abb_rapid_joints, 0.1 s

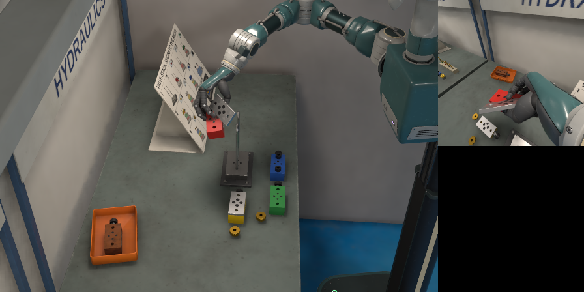R joints 93 58 -91 107 81 -43 64, 583 -85 298, -3 57 -82, 100 5 -1, 25, tips 15 24 124, 20 51 119, 3 77 126, -13 74 121, -27 71 109. Torso joints 795. Base. Camera 688 1308 1334, -6 -77 -64, -100 9 -1
MoveAbsJ [93.2,57.5,-91.0,107.4,81.2,-43.3,63.7], vmax, fine, tool0;
g_MoveTo 25.1;
Set_thumb [15.0,24.0,123.9];
Set_index [19.9,51.0,119.5];
Set_middle [3.2,77.2,126.2];
Set_ring [-12.9,74.1,121.4];
Set_little [-27.2,71.4,108.8];
Set_torso [794.7];
Set_base [0.0,0.0,0.0];

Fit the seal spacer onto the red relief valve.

MoveAbsJ [93.4,57.5,-90.9,107.3,81.5,-43.6,63.6], vmax, fine, tool0;
g_MoveTo 10.0;
Set_thumb [15.8,62.2,107.8];
Set_index [19.7,50.1,119.2];
Set_middle [5.1,53.1,116.3];
Set_ring [-11.9,66.0,119.5];
Set_little [-25.7,68.8,108.5];
Set_base [-6.3,-0.6,-1.1];
